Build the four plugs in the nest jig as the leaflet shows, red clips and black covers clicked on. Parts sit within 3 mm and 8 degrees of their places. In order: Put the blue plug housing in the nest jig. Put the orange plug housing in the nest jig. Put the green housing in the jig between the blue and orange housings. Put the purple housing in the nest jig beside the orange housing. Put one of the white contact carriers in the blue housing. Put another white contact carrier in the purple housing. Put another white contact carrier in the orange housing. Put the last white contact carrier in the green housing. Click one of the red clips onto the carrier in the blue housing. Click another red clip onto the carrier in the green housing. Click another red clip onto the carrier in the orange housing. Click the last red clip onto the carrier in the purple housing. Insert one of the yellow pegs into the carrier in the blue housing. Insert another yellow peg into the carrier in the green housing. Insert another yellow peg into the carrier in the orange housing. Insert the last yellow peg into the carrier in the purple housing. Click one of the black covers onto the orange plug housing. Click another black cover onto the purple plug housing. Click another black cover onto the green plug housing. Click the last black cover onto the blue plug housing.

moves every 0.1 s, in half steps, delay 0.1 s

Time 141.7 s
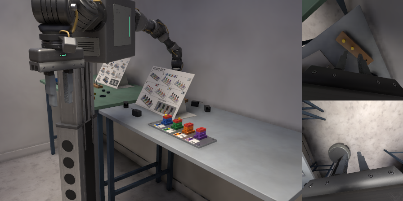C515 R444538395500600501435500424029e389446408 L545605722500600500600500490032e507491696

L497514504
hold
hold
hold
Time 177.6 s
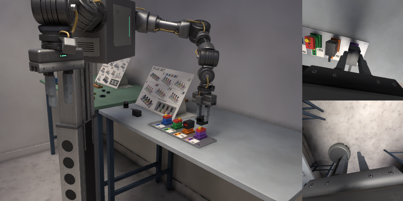C515 R444539395500600501435500424029e389447408 L561597539500600500563500423032e560495591

L497506495
hold
hold
L500500500
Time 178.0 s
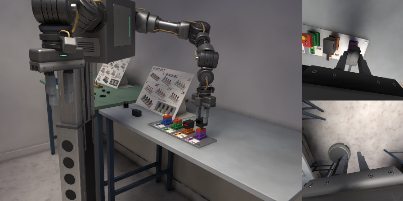C515 R444538395500600501435500424029e389447408 L560598537500600500563500422032e559496589

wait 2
L500506500502500499500
L500514500
L498522501
L498526501
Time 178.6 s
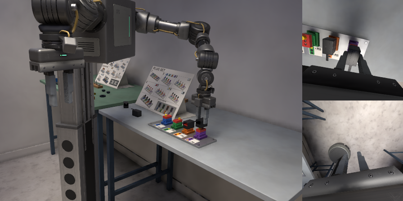C515 R444538395500600501435500424029e389447408 L560600537500600501563500422032e559498587

L500532500
L500536500
L500528500
L501516502
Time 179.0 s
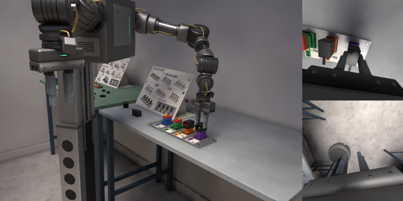C515 R444538395500600501435500424029e389447408 L559606537500600501563500422032e558501587

hold
hold
hold
hold
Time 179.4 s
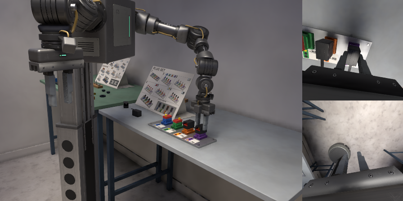C515 R444538395500600501435500424029e389447408 L560607537501600500563500422032e557502587

L500510500
L500516500
L500518500
hold
L500512500
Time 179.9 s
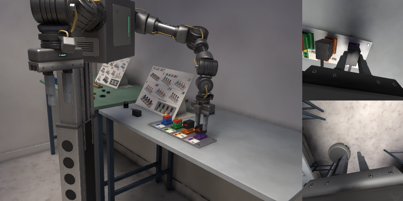C515 R444538395500600501435501424029e389447408 L559607537501600500563500422032e557503586

L500506500
L500500500
L500494500
L500498500
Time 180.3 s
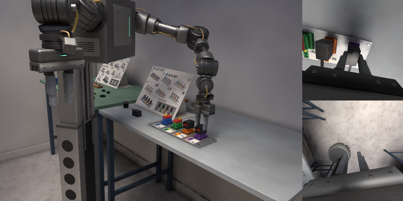C515 R444538395500600501435500424029e389447408 L560607537500600500563500422032e557503586

L500502500
hold
L501502502
hold
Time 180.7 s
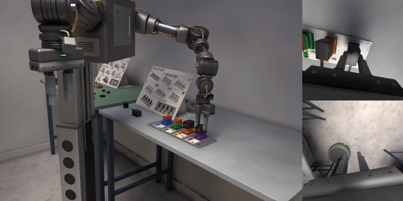C515 R444538395500600501435500424029e389447408 L560607537501600500563500422032e557503586

hold
L500502500502500499512
hold
hold
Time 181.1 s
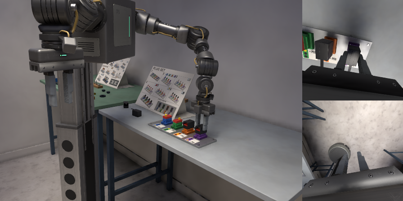C515 R444538395500600501435500424029e389447408 L560607537500600501563500422032e557503586

hold
hold
hold
L499488503
L501468502
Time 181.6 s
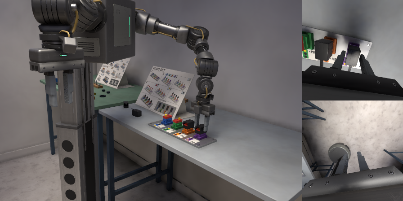C515 R444538395500600501435500424029e389447408 L560608537501600501563500422044e557503586

L491444514498514501508
L471426535498542501500e521430541
L452424559500568500500
L440436576501584502500
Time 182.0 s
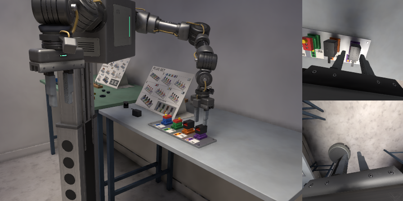C515 R444539395500600501435500424029e389447408 L558598539501600500554500416045e560495590

L434454581501588502500
L436468580501582502500
L441480573501570502500
L453490561501552502500
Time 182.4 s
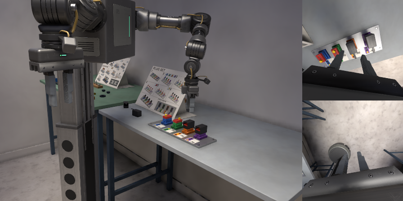C515 R444538395500600501435500424029e389447408 L546588554501600500502500400052e562484601

L463498546501534502500
L475504531501518502500
L486508516501508502500
L495508507
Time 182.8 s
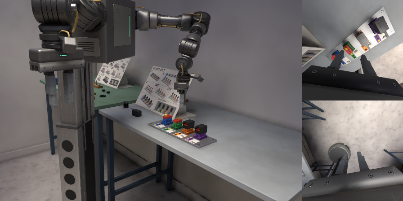C515 R444538395500600501435500424029e389447408 L538587564500600500476500403052e563483608

hold
L500502500500500500500
hold
hold
B499500504
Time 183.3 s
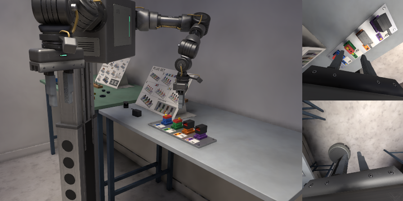C515 R444538395500600501435500424029e389447408 L538588564500600500474500403052e563484608

B496500515
B493500531
R501498502 L499500503 B489500549
R502498504 L498500505 B486499563
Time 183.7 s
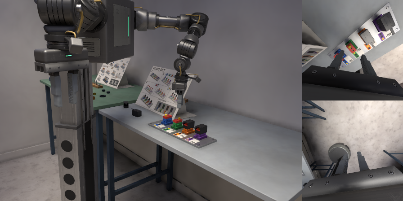C515 R451539396500600501439501421029e397447406 L535588570500600500479500402052e556484618

R503498505 B484499571
B483499576
B483499577
B484499574
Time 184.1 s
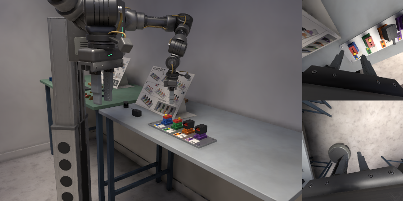C515 R471538403500600501453500412029e414447403 L525588588500600500496500400052e540484636

L500500500 B486499564
B488499551
B491499536
R499500498 B496500518
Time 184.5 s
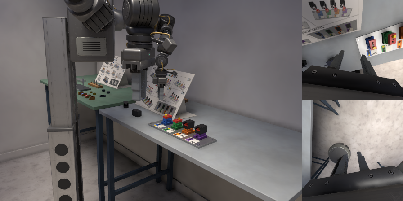C515 R492538413500600501469500405029e436447403 L511588605500600500514500401052e517484655

R498500496 L501498497
R498502496 L503500496
L503500496
hold
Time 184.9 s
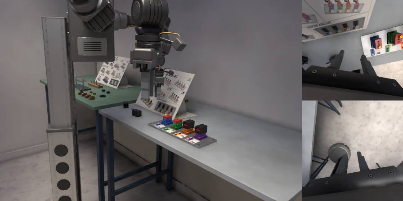C515 R495538415499600501473500404029e440447404 L508588608500600500518500402052e512484658

R498498501
hold
hold
hold
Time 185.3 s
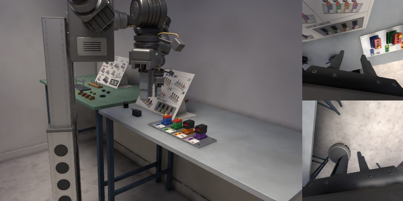C515 R495538415500600501472500404029e439447404 L508588608500600500517500401052e513484658

L484506508500508500500
L464510517500522500500
L435520531500546500500
L420526541500566500500e476542541
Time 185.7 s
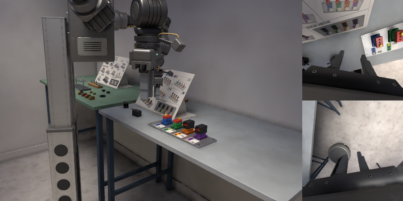C515 R495539414499600501472500404029e439447404 L506589609500600500511500401052e512486659

L411532546500580500500e466560551
L412538543500584500500e457576556
L423542538500576500500e452580554
L433548532500566500500
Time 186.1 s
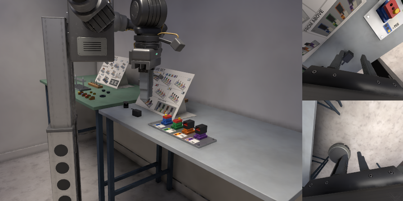C515 R495538415500600501472500404029e439447404 L490595617500600500464500407052e507496668

L452548525500550500500
L464544518500536500500
L479536511500522500500
L489526506
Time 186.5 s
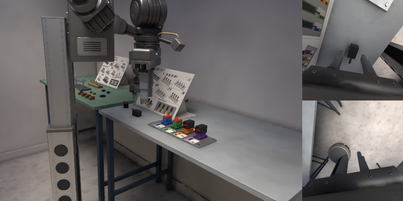C515 R495538415500600501472500404029e439447404 L480604622500600500433500426052e498508675

L496516502500504500500
L500508500
L500504500
hold
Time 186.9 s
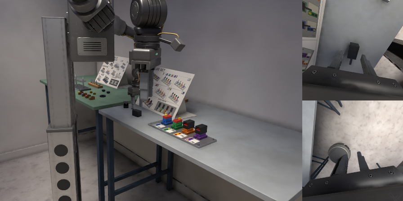C515 R495538415500600501472500404029e439447404 L478608623500600500429500429052e496511676

hold
hold
L499512498500498500500
L499526498500496500500
L499536498
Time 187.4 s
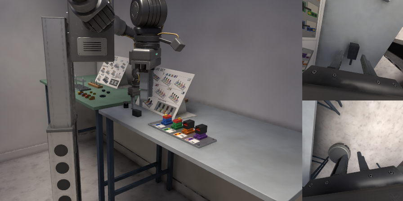C515 R495538415500600501472500404029e439447404 L478609623500600500430500429052e496512676

L500536500
L500528500
L498518501500500500460
L500508500500500500460
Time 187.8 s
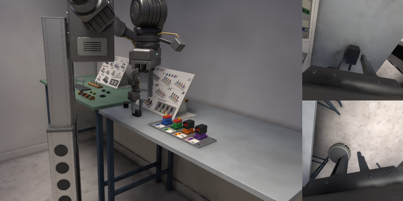C515 R495538415500600501472500404029e439447404 L478615622500600500431500428052e493517676

L500504500500500500460
L500500500500500500460
L500500500500500500465
hold
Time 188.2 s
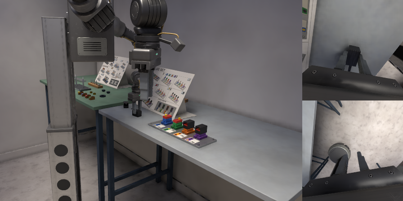C515 R495538415500600501472500404029e439447404 L478616622500600500431500428032e493518676

L500496500
L504478498500496500500
L514456488499490498500
L546442463499470498500e555450458
L578440437500450500500e574442430
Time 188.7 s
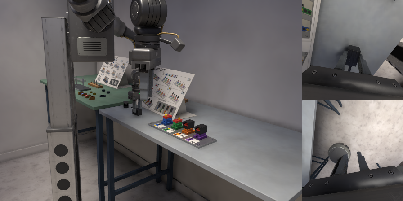C515 R495538415500600501472500404029e439447404 L479612622500600500433500426032e495515676

L605444416501430502500
L615454409501418502500
L618462405500412500500
L614466403500410500500
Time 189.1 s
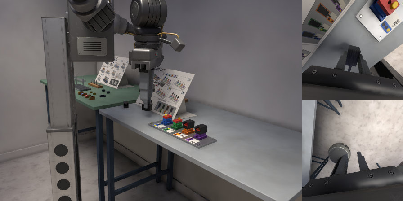C515 R495539414500600501472500404029e439447403 L497602608500600500468500405032e508505661

L611470397499410498500
L606476396499414498500
L595484397500422500500
L585492402500434500500
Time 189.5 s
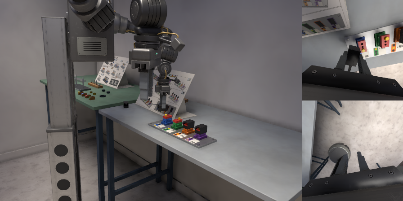C515 R495538415500600500472500404029e439447404 L518596588500600500526500404032e516502643

L569502415500450500500
L554510434501466497500
L533514458499482498500
L519514476499490498500
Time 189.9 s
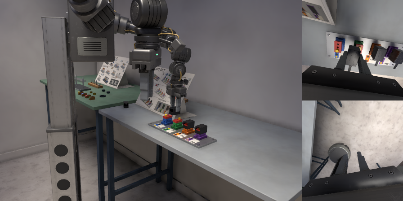C515 R495539414500600501472500404029e439447403 L532596571499600500559501419032e518503625

L511510490
L504508495
hold
hold
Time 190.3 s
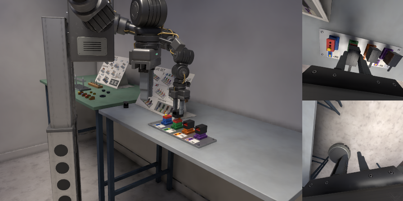C515 R495538415500600501472500404029e439447404 L535598568500600500563500422032e518505621

hold
L501506502502500499500
L502514504
L501522502
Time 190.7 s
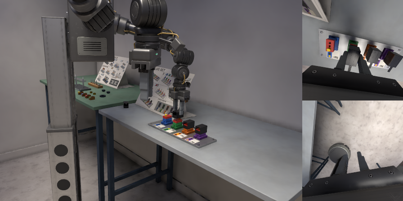C515 R495538415500600501472500404029e439447403 L535599568500600500562500422032e518505620

L501524502
L500532500
L500534500
L500530500
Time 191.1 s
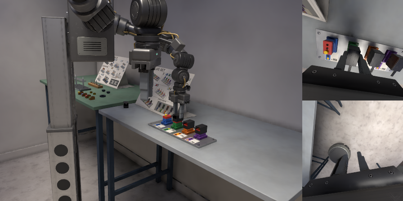C515 R495538414500600501472500404029e439447403 L535604568500600501562501422032e517508619

L500516500
hold
hold
hold
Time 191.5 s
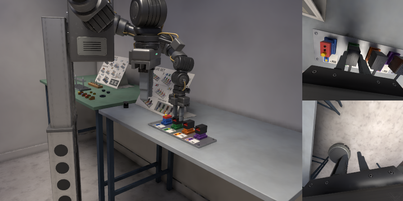C515 R494538415500600501472500404029e439447403 L535607568500600501562500422032e516510618

L501510502
L501514502
L501518502e498506496
Le498506496
L501512502
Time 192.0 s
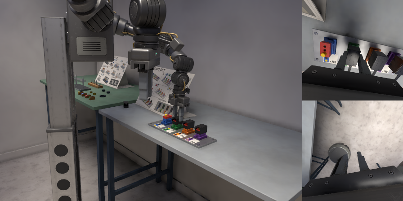C515 R494538415500600501472500404029e439447403 L535607568500600500562500422032e516510618

L501506502
L501498502
L501494502
L501496502
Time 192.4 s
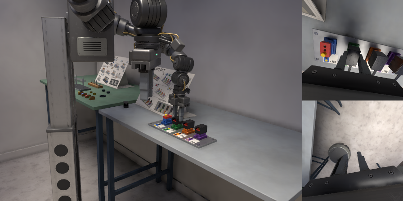C515 R495539414500600501472500404029e439447403 L535607568500600500562500422032e516510618

L500502500
hold
hold
hold
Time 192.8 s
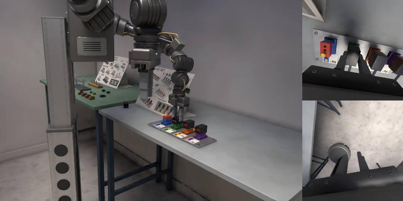C515 R495538414500600501472500404029e439447404 L535607568500600501562500422032e516510618

L501502502500500500512
hold
hold
L500500500
L500496500
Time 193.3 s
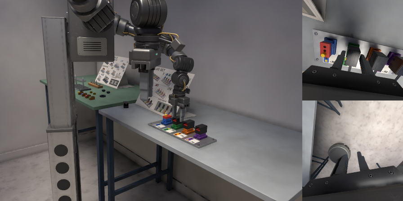C515 R495538414500600501472500404029e439447404 L535608568500600501562500422044e516510618

L500476500
L496454505500500500508
L475434531500492500500e511458551
L449428562500484500500e511438582
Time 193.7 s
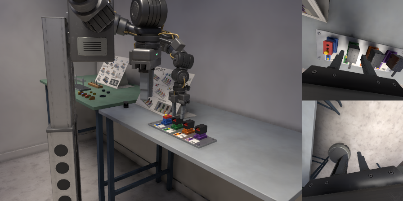C515 R495538414500600501472500404029e439447403 L534602569500600501563500422052e517508620

L430436595500476500500e503436606
L416450611500472500500e494436611
L407462620501468502500e481456620
L404470619499466503500e469472619
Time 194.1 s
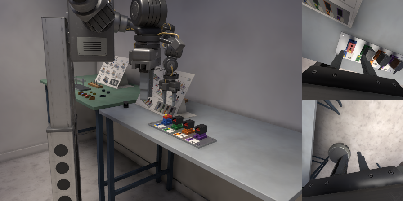C515 R495538415500600501472500404029e439447403 L521590586502600501574499433052e518496637

L404476619499462503500e458486623
L405482621499460503500e447490624
L404490624501458502500
L402498625501458502500
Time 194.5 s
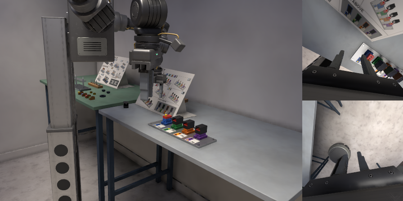C515 R495539414499600501472501404029e439447403 L504586609501600500588499453052e511492661

L404510619501460502500
L402518620501458502500
L406526618500460500500
L406530618500462500500
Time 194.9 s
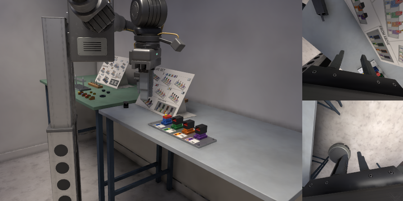C515 R495538415500600501472501404029e439447403 L486588632500600500598500479052e494494685

L408536618500464500500
L410540614500466500500
L418544603500472500500
L430548590500478500500
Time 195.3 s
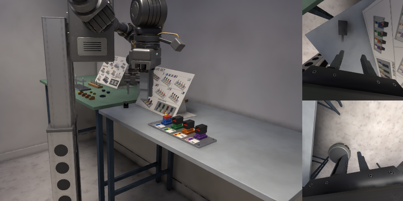C515 R495538415500600501472500404029e439447403 L468595654500600500600500503052e461498706

L448550570500484500500
L463548551500488500500
L477540530500492500500
L488530515
